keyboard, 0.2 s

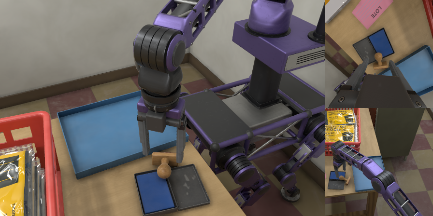R -3 473 443, 1 100 2, -95 1 30, 62. Camera 564, -1 62 78, 100 1 0

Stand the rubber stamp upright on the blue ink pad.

> d1 f4 s1 i2 q8
